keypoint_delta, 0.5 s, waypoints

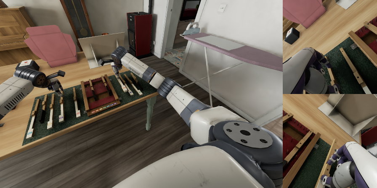R -182 432 609, -1 100 2, -47 -2 88, 16, tips 15 24 124, 15 66 126, 7 45 63, -10 43 56, -22 42 51. L -512 448 448, -1 100 2, 48 2 -88, 28, tips 15 -17 124, 15 -76 125, 7 -44 74, -10 -40 66, -21 -39 60. Base. Camera 1300, 0 72 69, 100 0 0

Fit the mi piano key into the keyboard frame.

R370500436493500514507501487t501511498i502488497m500499501r500500500l500500500 L428522443503500494498500502t500500500i500500500m500500500r500500500l500500500 B500500500
